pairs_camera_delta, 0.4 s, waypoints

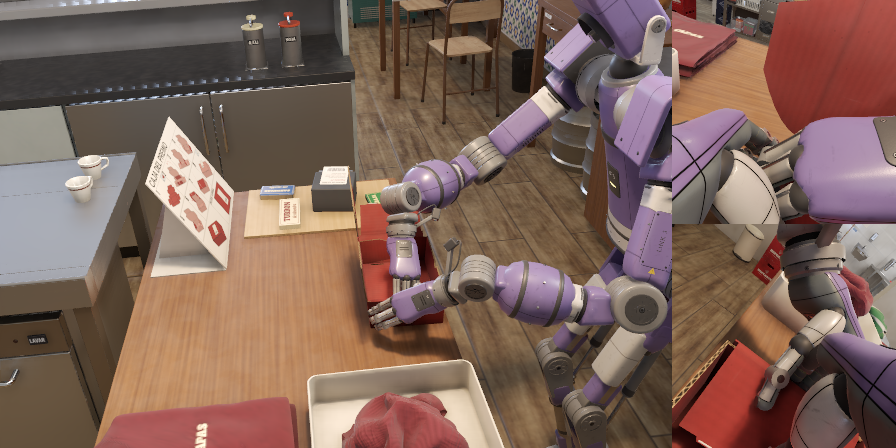R 154 166 1434, -3 88 47, 3 47 -88, 51, tips 15 14 124, 20 81 126, 4 79 125, -12 80 121. L 131 172 1412, -20 23 95, 90 -35 27, 96, tips 16 8 123, 21 -106 124, 4 -106 125, -12 -107 122. Base. Camera 1764, -6 -86 -52

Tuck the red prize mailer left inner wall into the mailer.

R: position x=+7 y=+27 z=+8 rotation rx=+4.2 ry=-0.3 rz=-0.2 grip=-17 thumb thumb_x=+1 thumb_y=+13 thumb_z=-2 index index_x=+1 index_y=-7 index_z=-1 middle middle_x=+0 middle_y=-6 middle_z=-1 ring ring_x=+0 ring_y=+0 ring_z=+0 | L: position x=-1 y=-9 z=-9 rotation rx=-0.8 ry=+0.0 rz=-0.1 thumb thumb_x=-5 thumb_y=-2 thumb_z=+0 middle middle_x=+0 middle_y=+0 middle_z=+0 | base forward=+0 left=+0 turn_left=+0.0
